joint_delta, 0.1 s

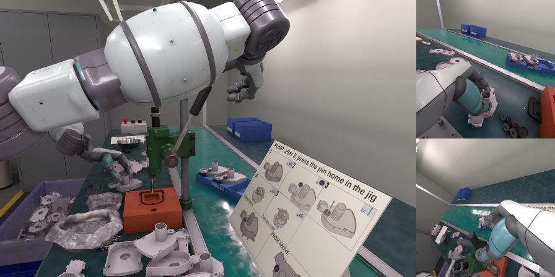R joints 135 30 -68 33 125 -91 27, 945 -226 1202, -45 79 -42, 88 31 -36, 72, tips 21 11 153, 30 104 155, 6 104 154. L joints 127 65 -111 138 22 -75 149, 675 209 810, 46 -42 -78, -68 -73 -1, 20, tips 22 -38 153, 34 -77 154, 9 -79 155. Torso joints 281. Base. Camera 724 -904 1231, 26 94 -23, 96 -27 1

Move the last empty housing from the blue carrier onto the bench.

R500499500499500500499499t500499500i500500500m500500500 L494499499498495502501485t502478493i499509497m499512496 B500500500
